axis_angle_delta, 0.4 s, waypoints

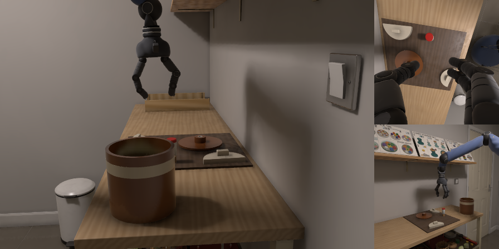R 685 -609 238, 0 -5 -100, -80 60 -3, 68, tips 0 -52 177, 15 38 178, -15 38 178. Base. Camera -43 -1453 400, 70 67 -24, 69 -72 -2

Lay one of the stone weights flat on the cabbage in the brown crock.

position: 1.6 -3.3 -2.5; rotation: -0.07 -0.02 1.00 17.3; gripper: 4.1; thumb: 0.0 1.9 0.0; index: 0.0 -0.9 0.0; middle: 0.0 -0.9 0.0
base: 0.0 0.0 0.0
